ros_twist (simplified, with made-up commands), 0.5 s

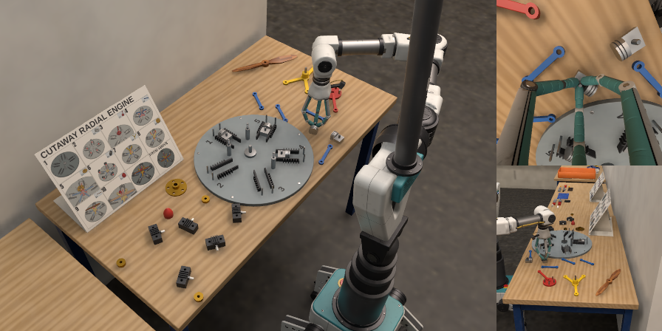R 443 -336 31, 0 0 -100, -33 94 0, 4, tips 0 -7 199, 9 5 200, -7 4 200. Base. Camera -163 893 1346, 39 -52 -76, -80 -59 -1

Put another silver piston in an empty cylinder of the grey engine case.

twist: {linear: {x: 0.000, y: 0.000, z: 0.000}, angular: {x: 0.00, y: 0.00, z: 0.00}}
gripper: {position: 0.007}
thumb: {thumb_x: 0.000, thumb_y: 0.013, thumb_z: -0.005}
index: {index_x: -0.016, index_y: -0.009, index_z: -0.007}
middle: {middle_x: 0.017, middle_y: -0.010, middle_z: -0.009}
cmd_vel: {linear: {x: 0.000, y: 0.000}, angular: {z: 0.000}}
